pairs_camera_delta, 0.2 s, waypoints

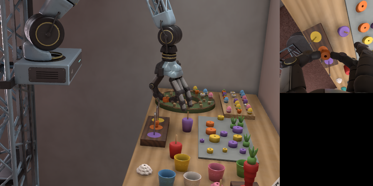R 115 31 1607, -3 96 29, 82 19 -54, 24, tips 0 -27 158, 30 95 176, 0 20 160, -30 97 176. Base. Camera 636, 3 -96 -29

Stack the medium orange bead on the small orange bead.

position x=-31 y=+1 z=-24 rotation rx=-0.3 ry=-2.5 rz=-0.4 grip=-15 thumb thumb_x=+0 thumb_y=+5 thumb_z=-2 index index_x=+0 index_y=+0 index_z=+0 middle middle_x=+0 middle_y=-7 middle_z=-3 ring ring_x=+0 ring_y=+0 ring_z=+0
